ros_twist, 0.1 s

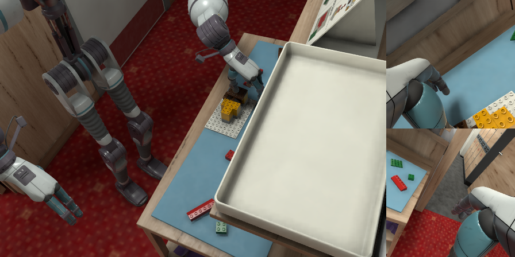R 428 -436 250, 1 1 -100, 100 1 1, 119, tips 21 -14 152, 30 130 154, 6 130 155. L 572 253 115, 11 1 -99, -99 -11 -11, 50, tips 21 -10 153, 21 -106 154, 8 -54 93. Base. Camera 1048 -470 1096, -44 40 -80, 78 62 -12

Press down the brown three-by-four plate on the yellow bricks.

right_twist: {linear: {x: 0.000, y: 0.000, z: 0.000}, angular: {x: 0.00, y: 0.00, z: 0.00}}
right_gripper: {position: 0.119}
right_thumb: {thumb_x: 0.000, thumb_y: 0.000, thumb_z: 0.000}
right_index: {index_x: 0.000, index_y: 0.000, index_z: 0.000}
right_middle: {middle_x: 0.000, middle_y: 0.000, middle_z: 0.000}
left_twist: {linear: {x: -0.063, y: -0.007, z: 0.028}, angular: {x: -0.05, y: 0.17, z: 0.09}}
left_gripper: {position: 0.047}
left_thumb: {thumb_x: 0.000, thumb_y: -0.020, thumb_z: -0.010}
left_index: {index_x: 0.000, index_y: -0.010, index_z: 0.000}
left_middle: {middle_x: 0.000, middle_y: 0.000, middle_z: 0.000}
cmd_vel: {linear: {x: 0.000, y: 0.000}, angular: {z: 0.00}}
